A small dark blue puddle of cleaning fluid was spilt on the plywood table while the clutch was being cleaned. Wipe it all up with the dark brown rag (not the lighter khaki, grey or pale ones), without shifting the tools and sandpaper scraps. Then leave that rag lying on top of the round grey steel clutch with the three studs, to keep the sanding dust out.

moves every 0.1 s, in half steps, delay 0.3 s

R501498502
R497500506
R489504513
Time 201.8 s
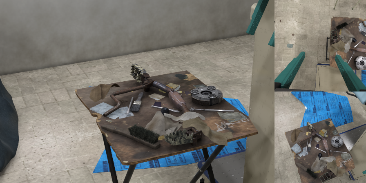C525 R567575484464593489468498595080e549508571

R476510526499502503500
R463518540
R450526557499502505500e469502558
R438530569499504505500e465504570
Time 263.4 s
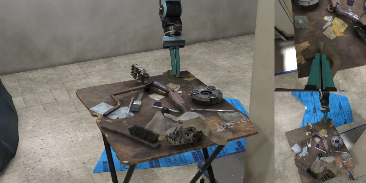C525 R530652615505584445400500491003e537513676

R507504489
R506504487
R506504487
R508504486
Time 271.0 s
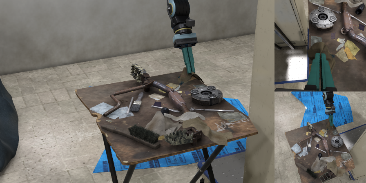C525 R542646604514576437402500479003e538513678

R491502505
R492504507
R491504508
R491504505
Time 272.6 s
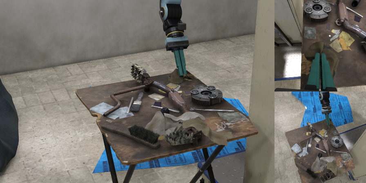C525 R535650608514576437402500479003e536515675

hold
hold
hold
hold
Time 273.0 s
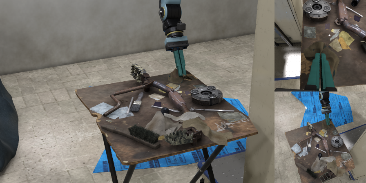C525 R535650609514577437402500479003e536515675

hold
hold
hold
hold
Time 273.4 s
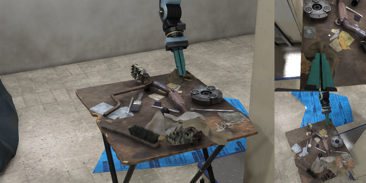C525 R535650609514577437402500479003e536515675

hold
hold
hold
hold
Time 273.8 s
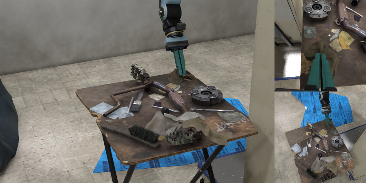C525 R535650609514577437402500479003e536515675

hold
hold
hold
hold
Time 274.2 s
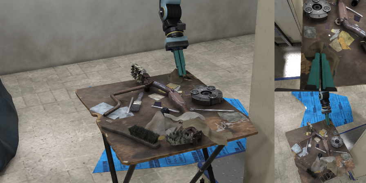C525 R535650609514577437402500479003e536515675

hold
hold
hold
hold
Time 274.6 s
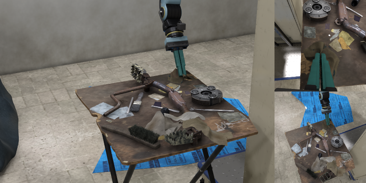C525 R535650609514577437402500479003e536515675

hold
hold
hold
hold
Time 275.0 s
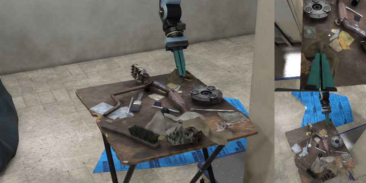C525 R535650609514577437402500479003e536515675

hold
R500496500
hold
R500496500
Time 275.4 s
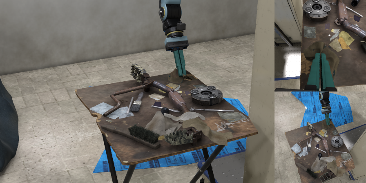C525 R535650609514577437402500479003e536515675

R500494500
hold
R500494500
R500494500
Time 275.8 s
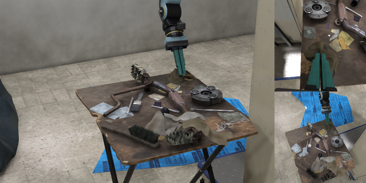C525 R535650609514577437402500479003e536515675

R500494500
R500494500
R498494501
R498492501
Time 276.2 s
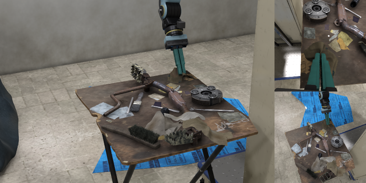C525 R534649609514577437402500479003e536514675

R498490501
R497490502
R496490500
R496490500
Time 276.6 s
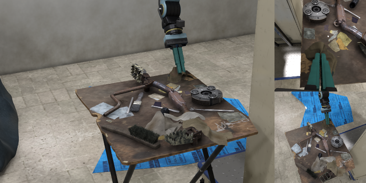C525 R534647609514577437402500479003e536513675

R497492502
R495492503
R495492503
R497492502
